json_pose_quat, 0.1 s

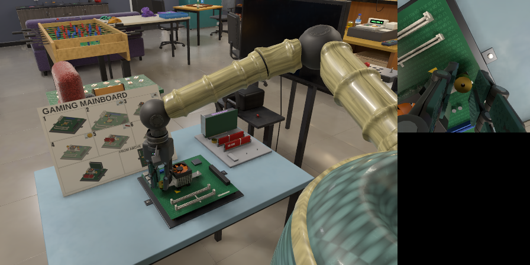R 704 21 68, 0 0 -100, 70 71 0, 27. Base. Camera 15 281 651, 75 -44 -49, -51 -86 -1
{"arm": {"position": [0.704, 0.021, 0.068], "rotation": [0.001, -0.378, -0.926, 0.000], "gripper": 0.027}, "base": [0.000, 0.000, 0.000]}

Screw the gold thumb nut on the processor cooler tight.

{"arm": {"position": [0.705, 0.021, 0.067], "rotation": [0.001, -0.165, -0.986, 0.000], "gripper": 0.036}}
